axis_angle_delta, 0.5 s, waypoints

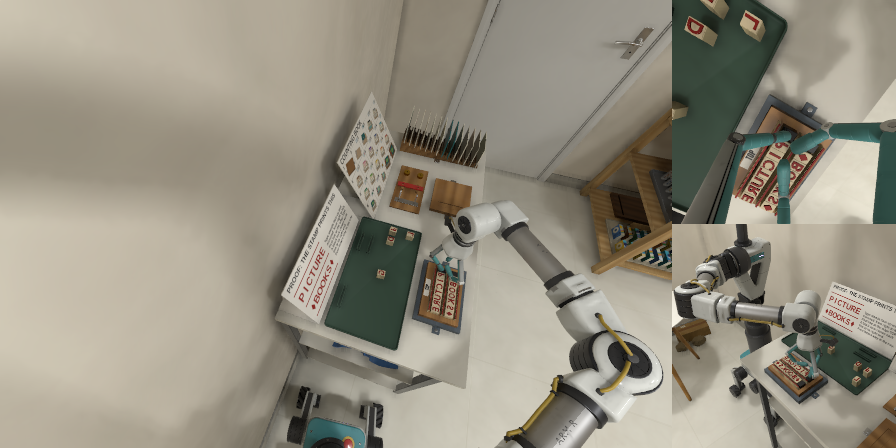R 643 -248 52, 1 1 -100, -13 -99 -1, 12, tips 0 6 196, 13 8 146, -14 8 146. Camera 181 12 936, 54 11 -84, 20 -98 0

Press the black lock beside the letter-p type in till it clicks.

position: 0.0 -0.7 1.5; rotation: -0.50 0.86 -0.10 0.6; gripper: 1.4; thumb: 0.0 -1.6 0.8; index: 0.0 0.0 0.0; middle: 0.0 0.0 0.0
